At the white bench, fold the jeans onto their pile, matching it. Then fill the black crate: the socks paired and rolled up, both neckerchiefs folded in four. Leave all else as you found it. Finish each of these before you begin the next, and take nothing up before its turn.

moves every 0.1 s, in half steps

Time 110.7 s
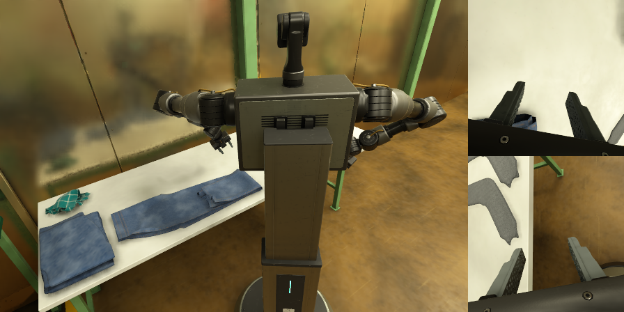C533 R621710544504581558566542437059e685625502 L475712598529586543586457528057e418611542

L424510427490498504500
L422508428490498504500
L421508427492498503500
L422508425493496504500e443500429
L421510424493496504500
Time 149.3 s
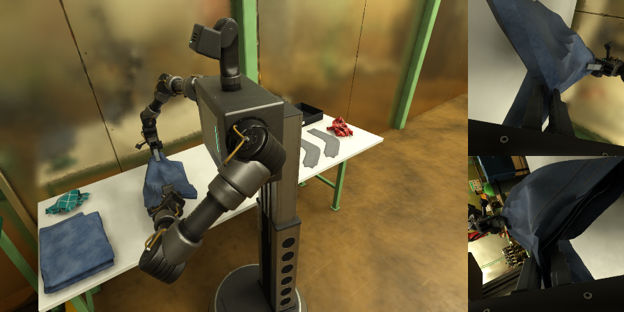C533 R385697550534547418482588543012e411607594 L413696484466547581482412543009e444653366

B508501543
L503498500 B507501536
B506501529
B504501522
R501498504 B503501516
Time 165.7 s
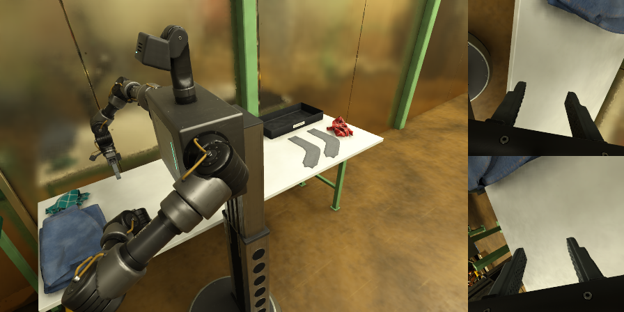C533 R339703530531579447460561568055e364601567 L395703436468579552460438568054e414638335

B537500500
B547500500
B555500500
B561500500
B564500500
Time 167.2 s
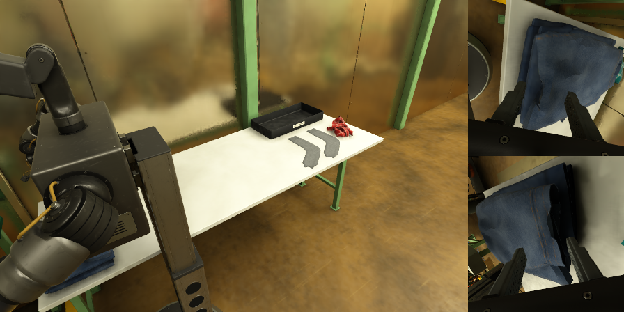C533 R274703495532579447460561568055e300601533 L330703402469579553460439568054e351638301

hold
hold
hold
hold
hold
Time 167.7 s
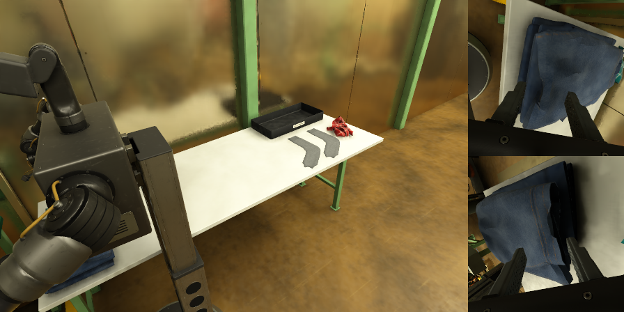C533 R275703496531579447460561568055e301601533 L331703402468579553460438568054e351638301

hold
R486512492492500494505 L487512493510500504506
R467526482480500489510 L469526483520500511511
R456534473476500484500 L458536472525500514500
R458534472476500484511 L456534470524500516505
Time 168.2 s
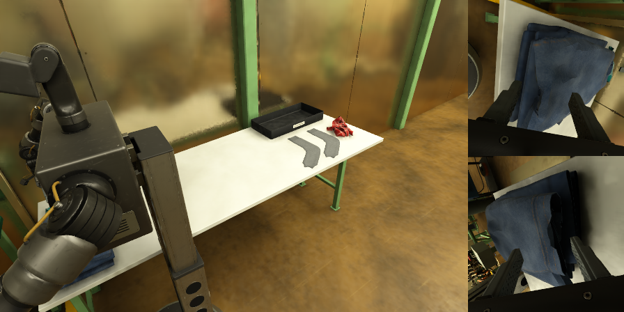C533 R271706494535572441463569562065e292608524 L327706401465573559463432563065e361645295

R459534473476500487500 L459532473524500516500
R465530479477500489500 L463528477524498516500
R479520487486500492500 L477518486517498511500
hold
L497500497
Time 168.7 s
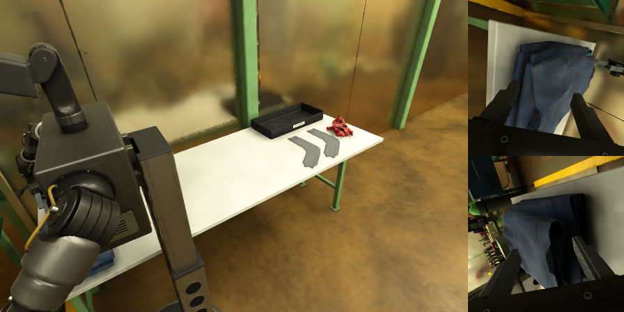C533 R263713488542557430471582549070e286625508 L319713395458557570470418549070e371652291

hold
hold
R499504501 L500504500
R500518500e500518500 L500518500e496514499
R500534500e500532503 L503534500e496530499
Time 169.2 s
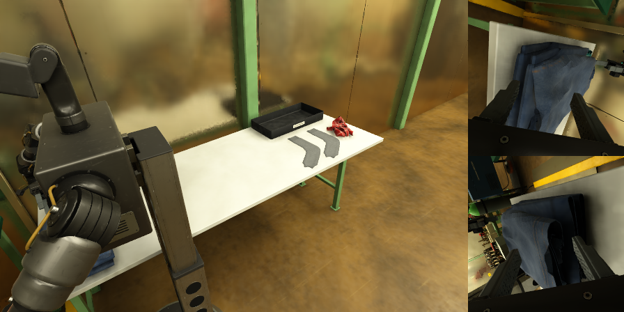C533 R263715489542557430471582549070e286626508 L319715395458557570470418549070e371653291

R500542500e500540503 L501542499e497542497
R499536501e499536501 L499534499e499538499
R500522500e500522500 L500522500e500524500
Le500508500
hold
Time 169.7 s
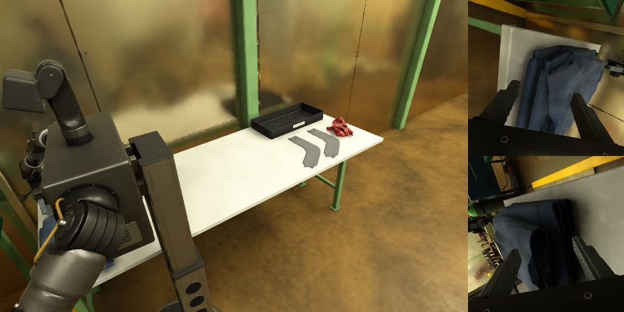C533 R262722489542557430471582549070e286633509 L319722395458557570470418549070e371660291

hold
hold
hold
R499506499497500500486 L499504510501500501495
R500510497494500497472 L500508517504500504490
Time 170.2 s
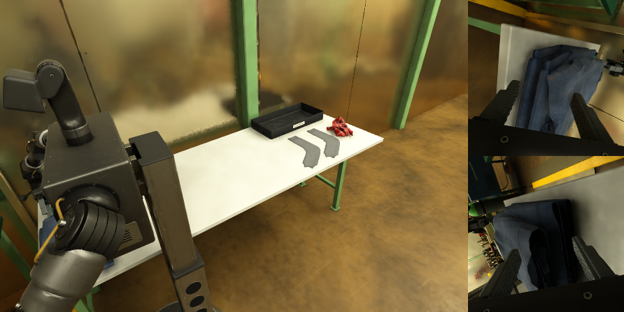C533 R262723488542556429471583548068e286634508 L319722396457556571471417548070e371661291

R499512496493500496500 L501512521507500504500
R499510496493500496468 L500510520507500504491
R499508496494500497500 L499508518506500503500
R500508497494500497483 L497506517506500503495
R499508496493500496500 L497504514507500504500
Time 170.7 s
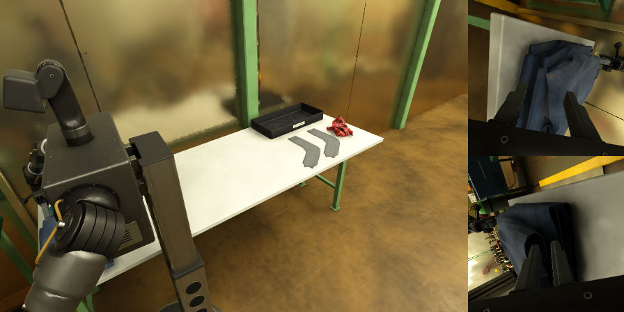C533 R262725488544551426474586544015e287643503 L318725401456551574474414544050e372666295

R501508496493500496500 L497502514
R506506492 L496500513503500503500
R507504490e499488513 L496500513
R510504484e494476520 L496500510
R511504483e494474517 L497500508
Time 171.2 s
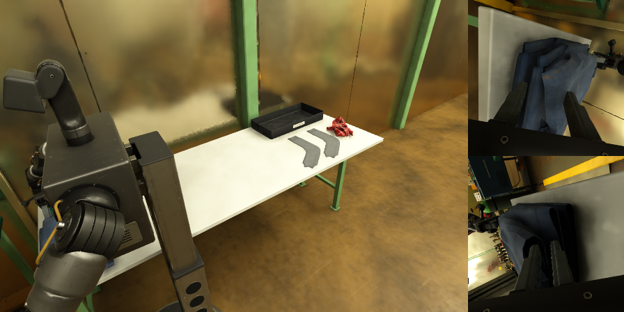C533 R264727485545548425475588541015e288647502 L317725404455549575475413542050e372667298

R508502486e496482510 L499500504
Re499492504
hold
hold
R503500497 L499500504
R507500493 L496498507
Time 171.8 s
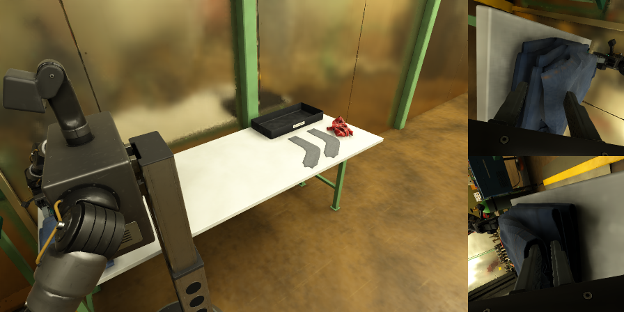C533 R264727484545548425475587541015e288644503 L317725405455549575475413542050e372668299

R510500487 L493496510
R510500487 L490492513
R511498486 L490486516
R516498482 L490482518
R517496480 L492484517
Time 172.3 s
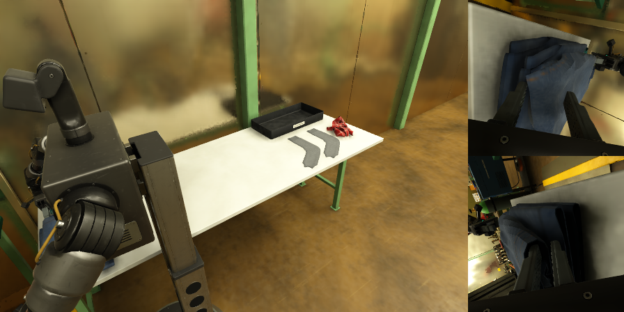C533 R266727482544549425474587542015e287640507 L315723408455550574474413543051e369667301

R518498479 L489484520
R514498480497498497500 L487488521
R513500482496498496495 L487492521504502501489
L496502507
R506502492499500499496 L501502499501500501480
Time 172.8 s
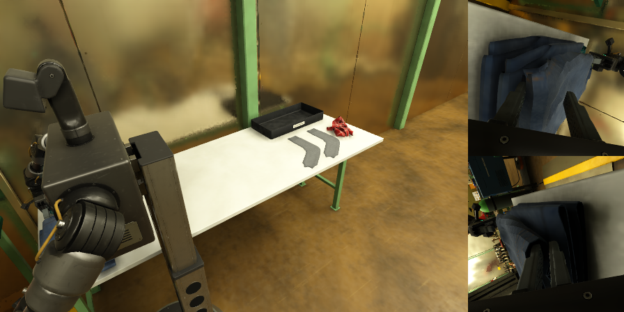C533 R267726479545549425474587542011e287638507 L312721412456549575475413542047e367667304

L504506496
R504500493500500500497 L504510493501500501490
R504502493499500499500 L503512494500500500490
L503512494500500500490
L504510496500500500490
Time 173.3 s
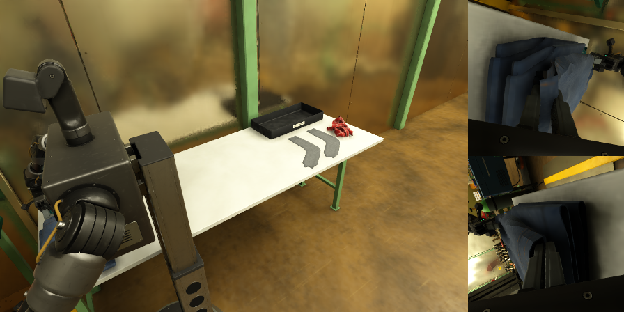C533 R268726479545548425475587541002e287638507 L313723411455549575475413542013e368668304

L504508496
L501504496
hold
hold
L501502499500500500495
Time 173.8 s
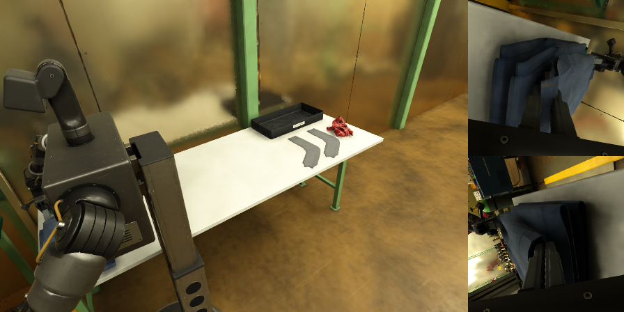C533 R268726479545548425475588541002e287639507 L313724410455548575475413542010e369668304

hold
hold
L500502497
L500502497499500499495
hold
L501502499
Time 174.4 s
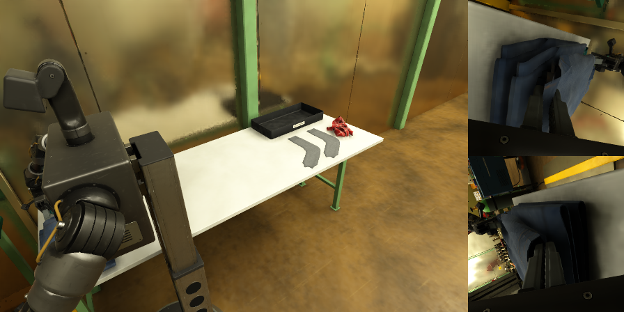C533 R268726479545548425475588541002e287639507 L313724410455549575475413542009e369668303

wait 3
R496500496 L497500497
R492496494 L494496497
R486494492 L492496497
R486492494 L492494497
R486494494 L492494497
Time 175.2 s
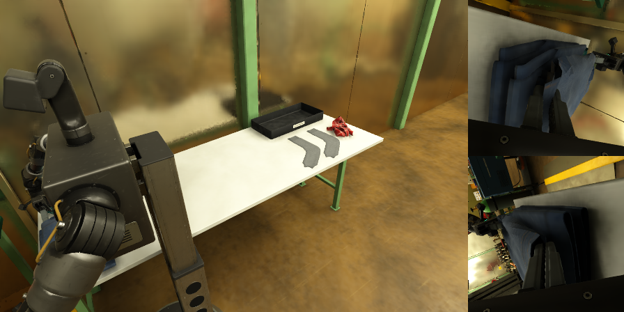C533 R266725478545548425475588541002e286639506 L312724410456549575475413542009e368668303

R487496496 L492496497
R486496494 L492498497
R486498494 L492498497
R487498493 L492498497
R487500493 L493500496
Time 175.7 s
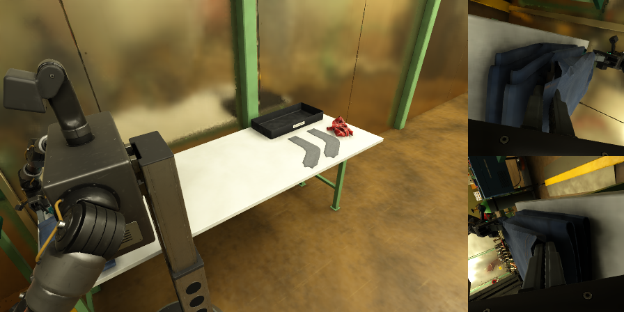C533 R263724476545548425475588541002e285640503 L310723409456549575475413542009e367667303

R486500494 L492500494
R486500494 L492500494
R486502492 L490502496
R486502492 L492502497
R487504493 L492502494
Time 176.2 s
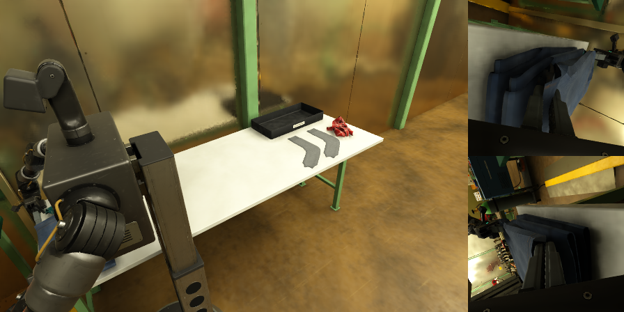C533 R259725474545548425475588541002e284643499 L308723409456549575475413542009e366666304

R487504493 L492504494
hold
L497502497
hold
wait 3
R497500500
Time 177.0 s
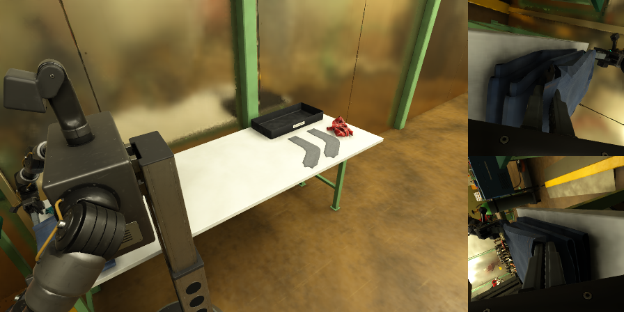C533 R258725474545548425475588541002e285645496 L307724408456549575475413542009e366666304

hold
hold
hold
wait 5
R500502503501502501500 L500500500
R500502506 L501502504
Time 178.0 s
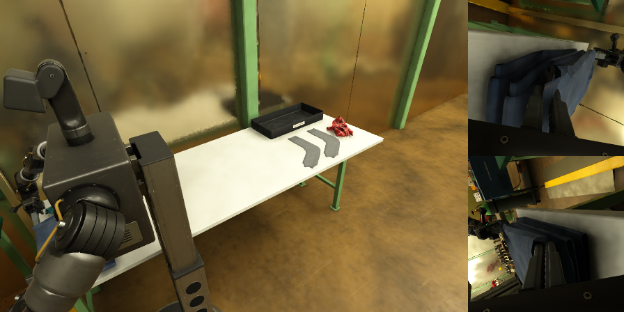C533 R257725474545549425475587541002e285645496 L307724408456549575475413542009e366666304

R501502510503500503500 L501504507
R501504510504500501500 L501504507
R501504510504500501500 L503504508
R501504510504500501500 L501504510
R503502511503500503500 L501504510
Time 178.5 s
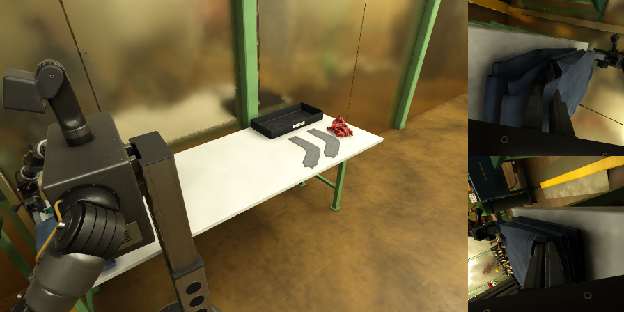C533 R258726476544552427473586544002e285644498 L308724410455549575475413542009e366667305

R503502511503500503505 L501504510500500500510
R501502507504500501500 L501500510500500500503
R499502504504500501507 L499496510500500500515
L497492508
R499500501503500503505 L499490507500500500521e489490500
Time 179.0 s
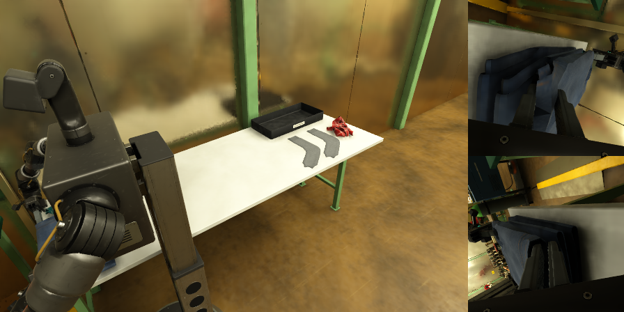C533 R258726477543554428472584546013e284641500 L307723412455548575475412541030e365667306

R499498501 L500494503e490492499
R497498503504500501500 L503500500e496496499
R499498504504500501500 L504500496e501500496
R496496507506500503500 L508502492499500499504e506500492
R494494511507500504500 L511504483
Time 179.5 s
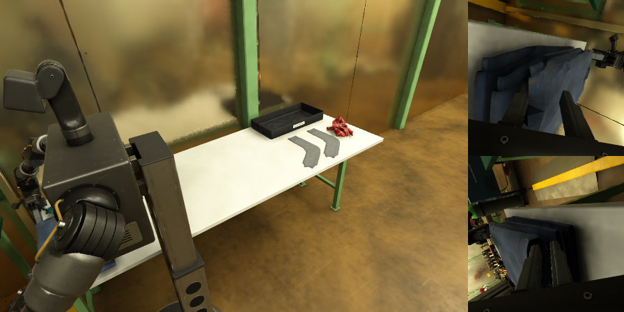C533 R257726479542558430470582550013e284638502 L308722411455548575475413542039e364666305

R493492516508500506500 L517506475499500499503
R492490517507500504500 L521506467
R492488517507500504506 L525508463499500499504
R493484518508500506500 L527506459
R494478523510500507506 L531506455497502497504
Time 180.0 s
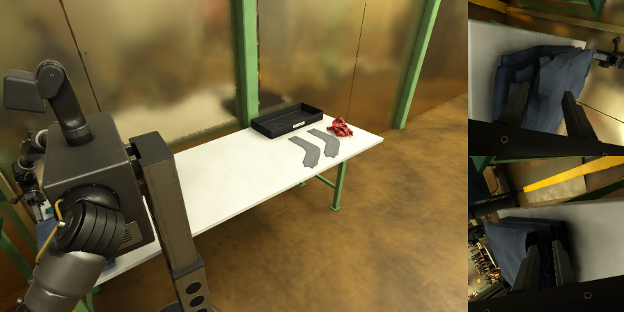C533 R255723484539564434467576555025e283632505 L313722404455548575475412541048e369666299

R499472524510500507500 L532500453
R503468523510500507508 L528486463499500499500
R509466520511500506500 L524484473493500496500
R513466518510500504507 L521482482483500492504
R517466514508500506500e514460537 L518476487480500489500
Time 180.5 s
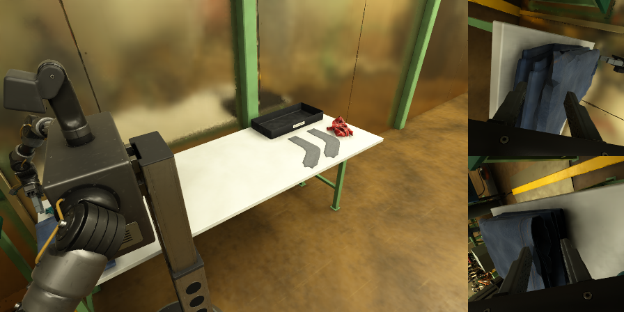C533 R257716488536572440463570561040e284619514 L319719396457554572473416546052e372662291

R520466511507500504508e518466538 L520470491479500487500
R524464510507498504500e527468541 L521462496480500486500e450446496
R528462511508498503507e531470545 L523454497479500487503e442440502
R531460508510498504500 L521446501480500489500e435432511
R533462504508500506500 L520446506480502489500
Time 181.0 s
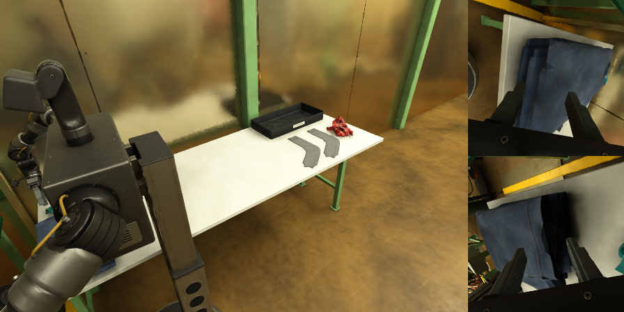C533 R264706491532578446459563567055e292610525 L324708395464571560464430561055e360648290

R523476503 L514464506
R510490501
L501500499499500499500
hold
hold
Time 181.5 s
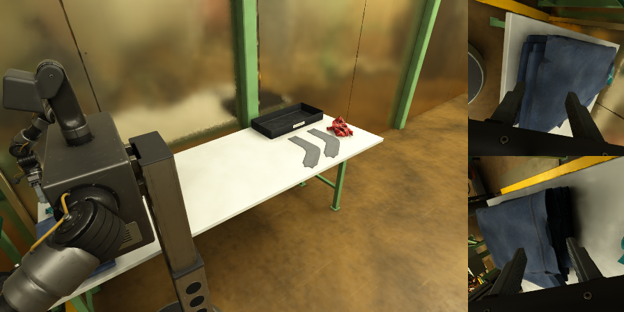C533 R266704491531579447459561567055e296608529 L325705395466574557462433564055e354642292

L501500501
hold
R501498501 L503500503
R501498501 L501500501
hold
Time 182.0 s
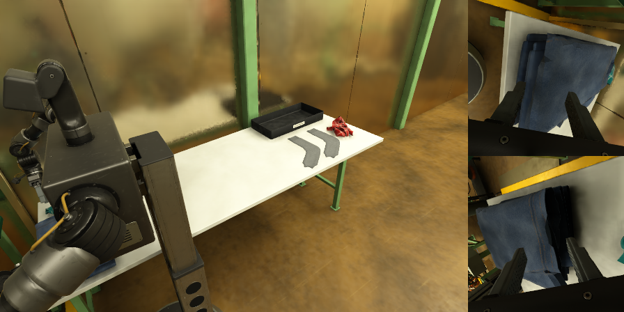C533 R266703492531579447459562567055e296608529 L326705396466574557462433564055e354642292

hold
B499500500
B496500500
B492500500
R503500500 B487500500
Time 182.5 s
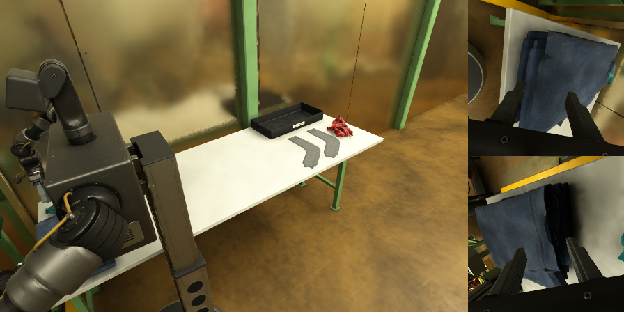C533 R268704493531579447459562567055e298608530 L328705397466574557462433564055e356642293

B482500500
B478500500
B474500500
B469500500
B465500499
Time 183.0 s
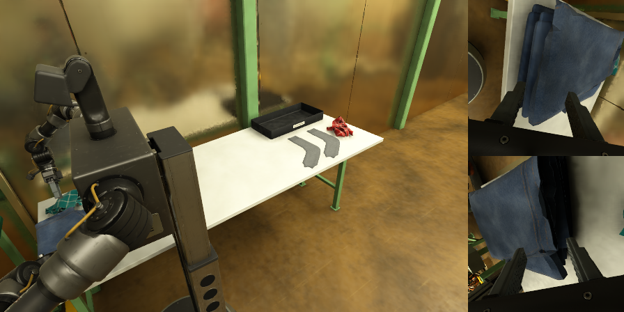C533 R280704499531579447459562567055e309608536 L340705404466574557462433564055e367642299

B461500499
B457500499
B453500500
B450500500
B447500500
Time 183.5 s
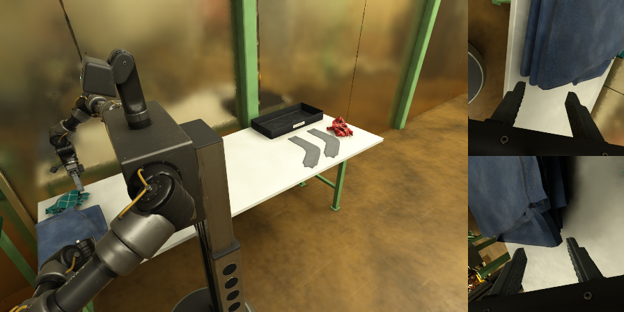C533 R303704511531579447459562567055e331608548 L362705416466574557462433564055e388642311

B444500499
B441500499
B437500499
B435500499
B433500499
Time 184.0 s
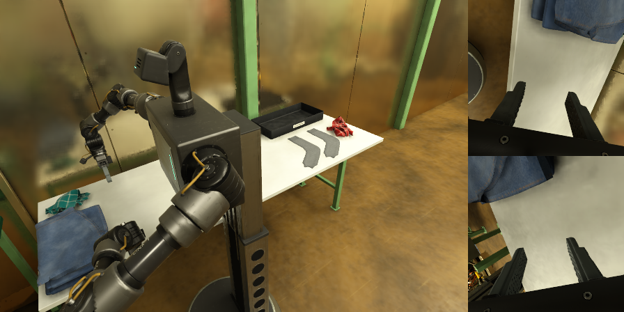C533 R329704526531579447459562568055e360608563 L389705430466574558463433564055e417642326

B432500499
B430500499
B428500499
B426500500
B426500500
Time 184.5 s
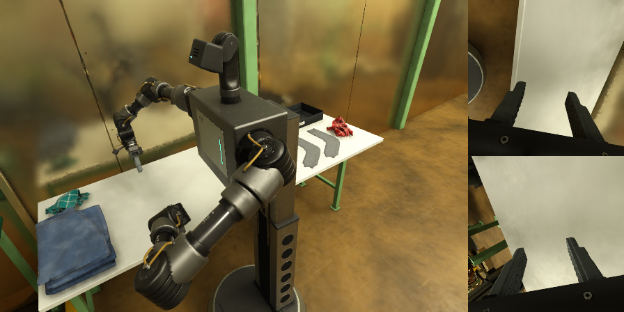C533 R368703546531579447460562568055e395608582 L427705450466574558463433564055e450642344

B426500499
B424500499
B425500499
B424500499
B426500499
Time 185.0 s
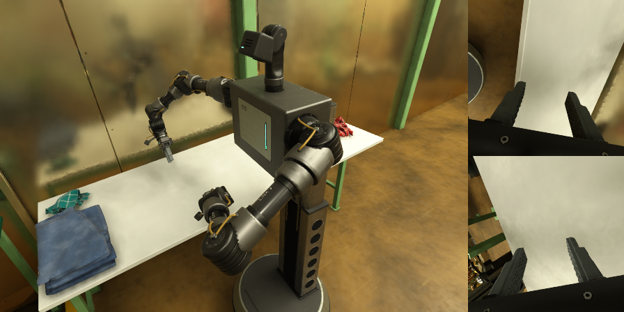C533 R404703565531579447460562568055e432608601 L463705469466574558463433565055e487642363

B427500499
B426500499
B429500499
B429500499
B432500499
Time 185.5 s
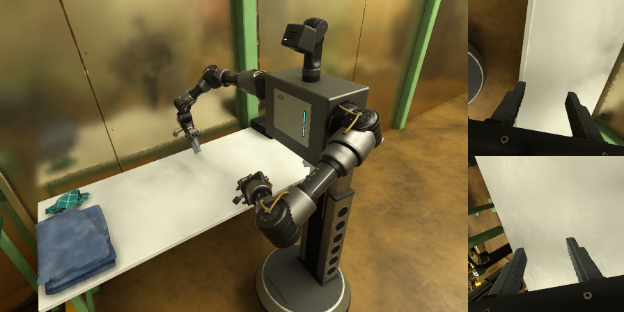C533 R440703584531579447460562568055e467608619 L498705487466574558463433565055e521642382

B434500499
B436500499
B439500500
B440500500
B443500499
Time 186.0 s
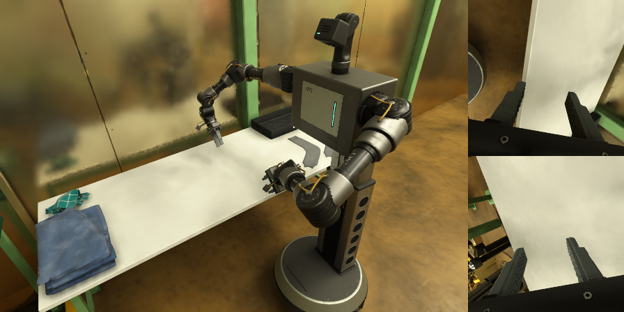C533 R470703600530579447460562568055e498608635 L528705503467574558463433565055e552642398

B448500499
B450500499
B455500500
B458500500
B462500500
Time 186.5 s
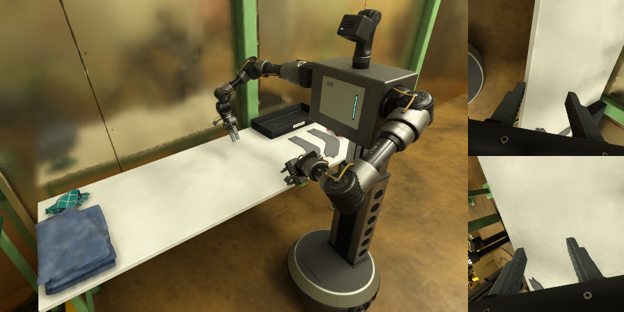C533 R493703611530579446460562568055e522608648 L551705515467574558463433565055e575642410

B465500499
B469500499
B474500500
B479500500
B483500500
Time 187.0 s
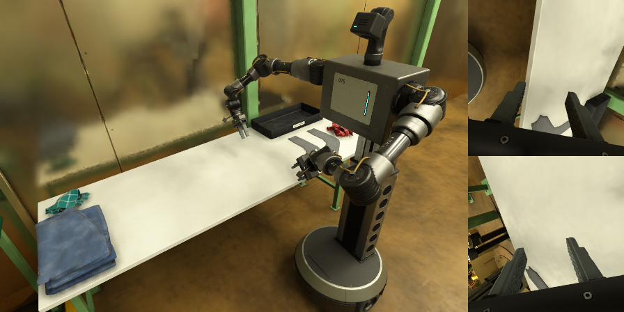C533 R506703618530579446460562568055e536608655 L564704522467574558464433565055e589642417

B487500500
B491500500
hold
B499500498
B499500492
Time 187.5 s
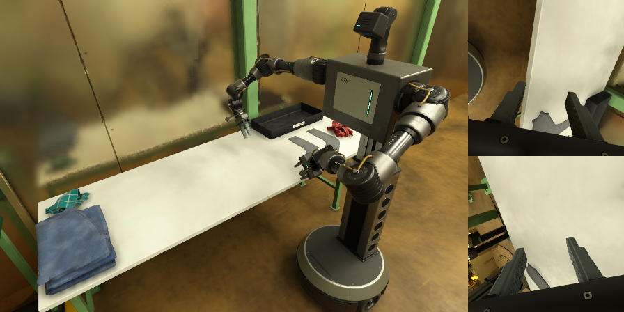C533 R509703620530579446461562568055e540608657 L566705523467574558464433565055e592642419

R499500499 B498500484
B498500476
R504498504 B497500469
B495500463
R501500501 B494500456
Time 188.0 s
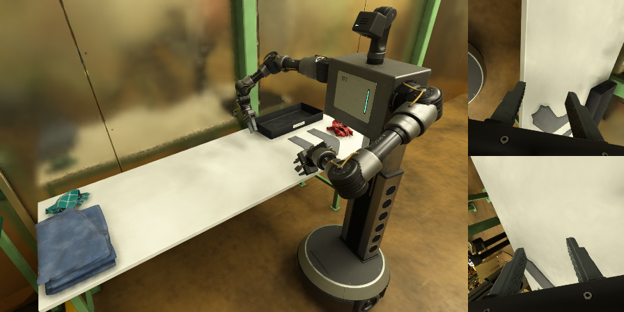C533 R521703636524579443468562572055e554608668 L567705533474574561471433569055e583642426

L501500501 B494500451
B494500444
R501500501 B493500439
B492501434
L501498501 B491501430
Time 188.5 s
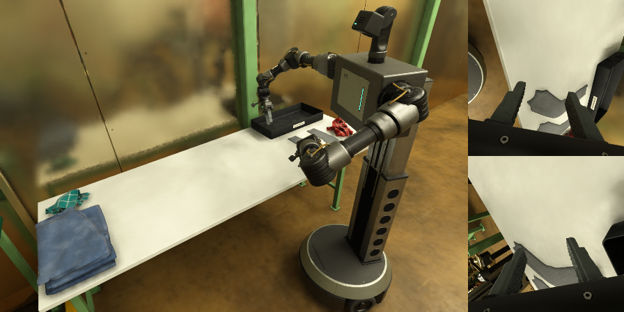C533 R550704664511579439486562577055e588608686 L572705553488574566487433573055e564642444

R504498501 B491501427
R503498500 B491501423
B490501421
L500500500 B490501419
B490501418
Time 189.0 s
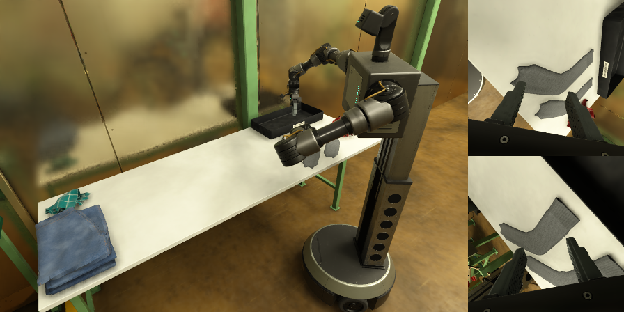C533 R597703688492579439509562578055e639608699 L585705576508574566510433574055e545642474

B490501417
B490501415
B490501417
B490501418
B490501420
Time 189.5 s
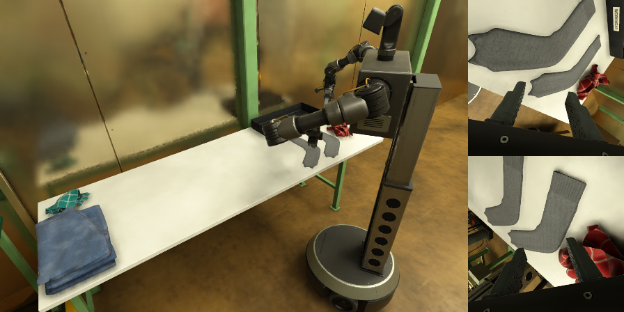C533 R653703698473579444533562571055e696608695 L606705596528574560532433567055e536642511

B491501423
B491501425
B491501429
B492501433
B493501439
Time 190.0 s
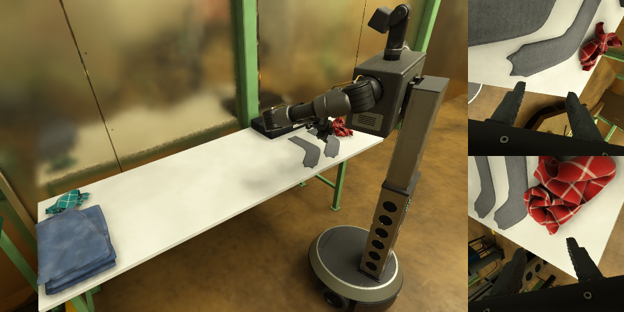C533 R701703692459579454551562560055e742608677 L629705606544574551549433556055e538642544

B493501442
B494501448
R499500499 L499500499 B495501455
B495501460
R497500500 B496500467
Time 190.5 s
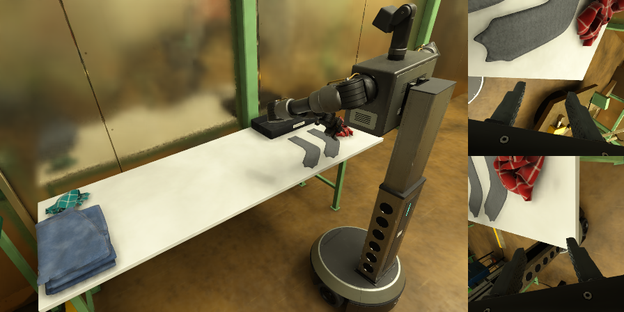C533 R731704681452579462561562550055e770608658 L644705609552574542558433546055e545642566

R497498500 B497500475
B498500481
R496498501 L497500500 B499500488
R496500501
hold
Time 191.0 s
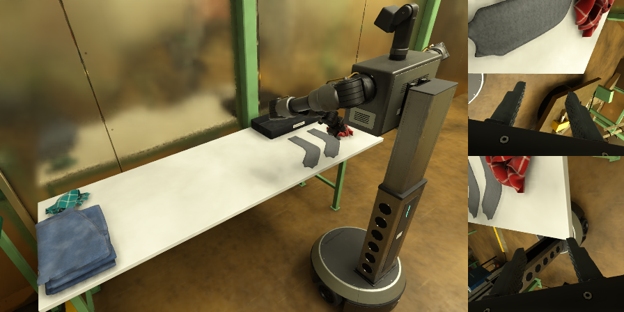C533 R738703678450579464563562547055e778608651 L648705610554574539560433543055e548642572

hold
L499500499
hold
hold
hold
hold
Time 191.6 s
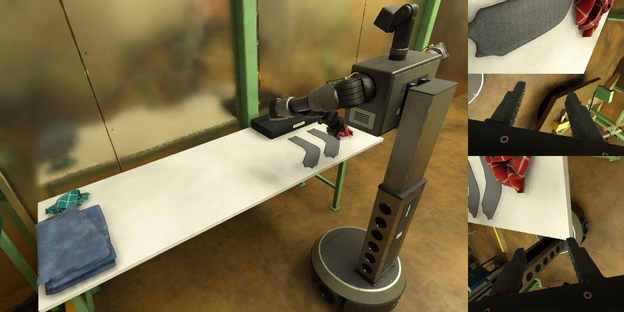C533 R738703678450579464563562547055e778608651 L648705610554574539560433543055e548642572

R458502509508504497500 L494508500501504507500
R415504517514508494500 L489516500504510516497
R391504521518510493500 L484518501506512520500
R391504521520512494497 L483520503506512520500
R393506520521512493500 L483520503506512520500
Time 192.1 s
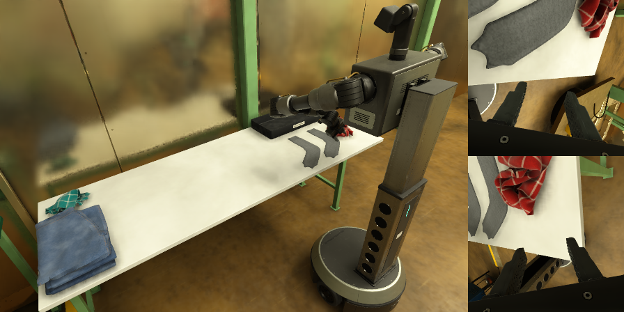C533 R719705682452584476569553549055e777608652 L645708610548579538571439536052e549640575

R394508519521512493500 L486520503504512521500
R394508516520512494500 L487518501504512521500
R394510516520512494500 L486518503504512518497
R394510516520510494500e442508538 L483518503504512518500
R395510514521510493497e434508541 L482520501506512520500
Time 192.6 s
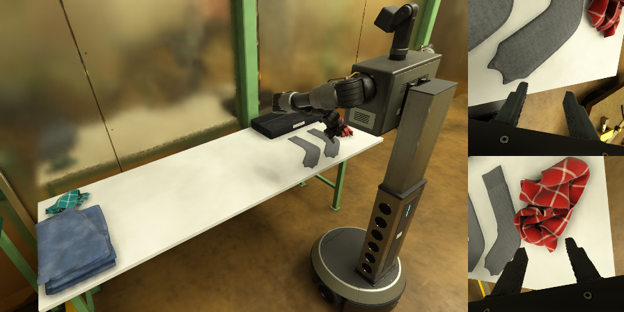C533 R692707687456590496577540550052e766611660 L642713611538585537584452526049e553637580

R397512513520508491500e421510543 L484520501506512520500
R398514511518506490500 L487520501504512521500
R400516510518504490500 L486518503504512521500
R401520509520502489500 L486518503506512520497
R400524507518502487500 L483518503506512520500
